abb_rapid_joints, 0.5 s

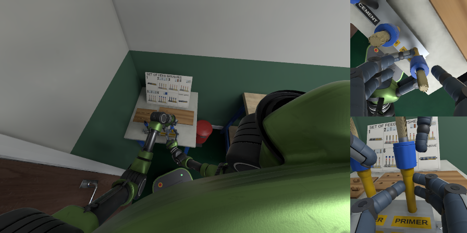R joints -34 -16 64 -155 -44 -108, 450 -149 90, 92 -38 0, -38 -92 0, 9, tips 0 -12 145, 12 13 145, -12 14 146. L joints -39 12 88 25 -68 139, 453 -136 151, 0 0 -100, 23 -97 0, 58, tips 0 44 146, 12 -30 147, -12 -31 147. Torso joints 823. Base. Head -22 60. Camera 94 -27 963, 46 -19 -87, -38 -92 0
T_ROB_R: MoveAbsJ [-34.5,-15.9,64.5,-155.1,-44.3,-108.5], vmax, fine, tool0;
T_ROB_R: g_MoveTo 8.9;
T_ROB_R: Set_thumb [0.0,-12.4,144.5];
T_ROB_R: Set_index [11.5,13.3,145.2];
T_ROB_R: Set_middle [-11.5,13.9,146.1];
T_ROB_L: MoveAbsJ [-38.8,11.6,87.8,25.4,-67.7,139.1], vmax, fine, tool0;
T_ROB_L: g_MoveTo 57.8;
T_ROB_L: Set_thumb [0.0,44.4,146.0];
T_ROB_L: Set_index [11.5,-29.9,146.9];
T_ROB_L: Set_middle [-11.5,-30.9,147.0];
Set_torso [823.5];
Set_base [0.0,0.0,0.0];
Set_head [-22.5,59.8];

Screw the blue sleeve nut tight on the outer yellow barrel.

T_ROB_R: MoveAbsJ [-34.4,-15.8,64.2,-155.3,-44.4,-108.3], vmax, fine, tool0;
T_ROB_R: g_MoveTo 0.0;
T_ROB_R: Set_thumb [0.0,15.6,128.4];
T_ROB_R: Set_index [11.5,-12.9,131.3];
T_ROB_R: Set_middle [-11.5,-13.4,131.8];
T_ROB_L: MoveAbsJ [-39.3,12.5,86.6,25.5,-67.0,139.4], vmax, fine, tool0;
T_ROB_L: g_MoveTo 34.6;
T_ROB_L: Set_thumb [0.0,27.0,144.9];
T_ROB_L: Set_index [11.5,-21.9,145.7];
T_ROB_L: Set_middle [-11.5,-22.3,145.8];
Set_base [0.0,-0.1,0.0];
Set_head [-22.3,59.7];
